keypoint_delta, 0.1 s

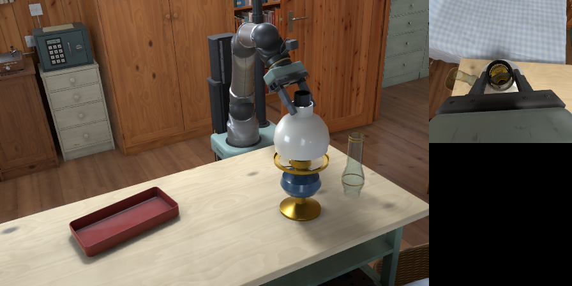R 203 432 1049, 36 74 -56, -84 0 -55, 59. Base. Camera 1567, -3 45 89, 100 8 0

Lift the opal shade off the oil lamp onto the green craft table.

R500477500495499496505499503 B500500500
